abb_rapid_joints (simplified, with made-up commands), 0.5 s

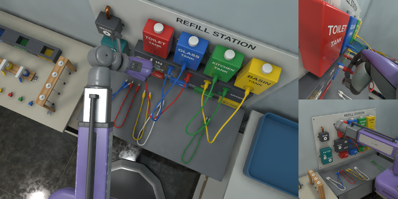R joints -11 102 87 -49 -94 106, 665 -41 1118, 34 -17 -92, -12 -98 14, 0, tips 18 36 106, 19 57 103, 7 33 70, -8 28 64, -17 31 56. Torso joints 667. Base. Camera 308 -129 2017, 25 6 -97, 23 -97 -1
MoveAbsJ [-10.6,101.8,86.5,-49.0,-94.0,106.1], v10, fine, tool0;
g_MoveTo 0.0;
Set_thumb [18.0,35.7,105.7];
Set_index [19.2,56.9,103.1];
Set_middle [7.0,32.6,69.8];
Set_ring [-8.0,28.4,64.2];
Set_little [-16.7,31.0,55.8];
Set_torso [667.1];
Set_base [0.0,0.0,0.0];

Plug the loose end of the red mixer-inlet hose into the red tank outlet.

MoveAbsJ [-10.7,101.8,107.6,-51.5,-95.7,107.4], v200, fine, tool0;
Set_thumb [22.0,61.4,82.7];
Set_index [25.5,33.0,82.1];
Set_middle [6.9,32.8,69.6];
Set_ring [-8.2,28.4,62.9];
Set_little [-16.3,30.3,57.1];
